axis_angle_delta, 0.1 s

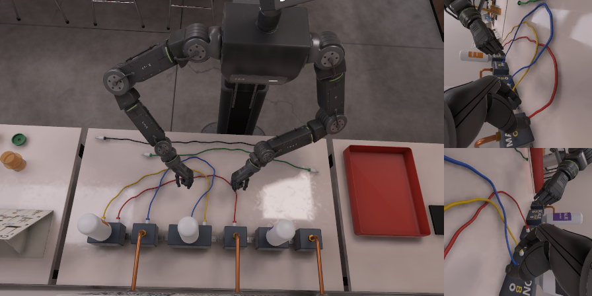R 405 -257 87, 61 -9 -79, 15 99 0, 16, tips 13 20 104, 13 59 106, 5 37 62, -8 34 55, -18 33 50. L 410 -25 89, 59 9 -80, -15 99 1, 16, tips 13 -20 104, 13 -59 106, 5 -37 63, -8 -34 55, -18 -32 50. Base. Camera 785 -166 1381, -40 5 -92, -2 100 6

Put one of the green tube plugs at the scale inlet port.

right position: -2.2 -2.4 -0.1; rotation: -0.03 -0.03 -1.00 11.0; gripper: 1.5; thumb: 0.0 0.0 0.0; index: 0.0 0.1 0.0; middle: 0.0 0.0 0.0; ring: 0.0 0.0 -0.1; little: 0.0 0.0 -0.1
left position: -1.6 4.7 -0.1; rotation: 0.04 -0.03 1.00 10.5; gripper: 1.5; thumb: 0.0 0.0 0.0; index: 0.0 0.0 0.0; middle: 0.0 0.0 0.0; ring: 0.0 0.1 -0.1; little: 0.0 0.0 0.0
base: 0.0 0.0 0.0
